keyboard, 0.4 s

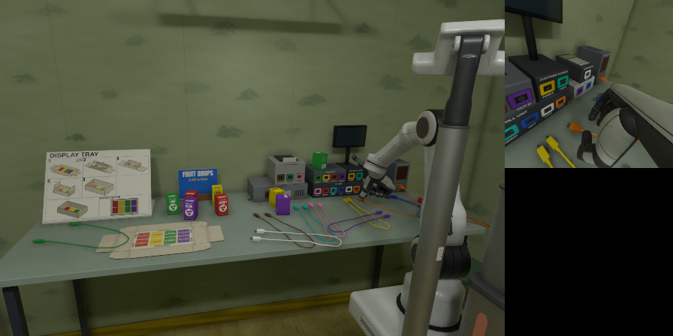R 566 536 1393, -18 91 38, 84 -6 54, 14, tips 24 42 154, 24 92 157, 9 62 105, -14 57 94, -30 56 84. Base. Camera 1391, 0 27 96, 100 -1 0

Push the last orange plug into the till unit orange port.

> a4 f2 s2 x1
